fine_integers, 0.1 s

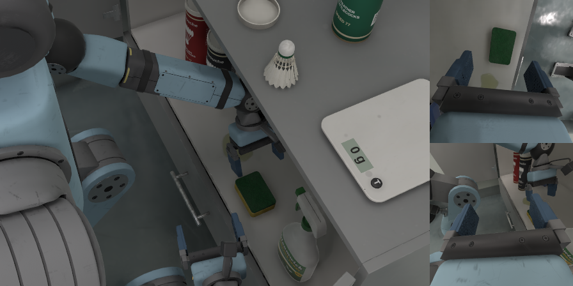R 339 -102 278, 23 97 -7, 97 -22 7, 94. L 543 54 138, 0 -42 -91, -100 0 0, 94. Camera 83 -531 1421, 26 44 -86, 89 -44 4
33895,-10177,27791,-14097,-11970,-13836,9400,54280,5442,13831,19831,-19837,4351,9400

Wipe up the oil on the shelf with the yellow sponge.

33891,-10193,27816,-14078,-11952,-13854,9400,54280,5433,12252,19832,-19836,4354,9400
